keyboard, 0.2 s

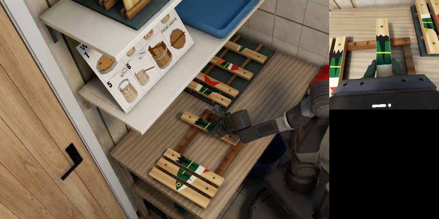R 15 1511 988, -49 79 36, 58 0 81, 42. Base. Camera 1604, -11 80 59, 99 14 0

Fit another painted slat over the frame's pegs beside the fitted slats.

> a22 f5 s52 q1 j1 x10
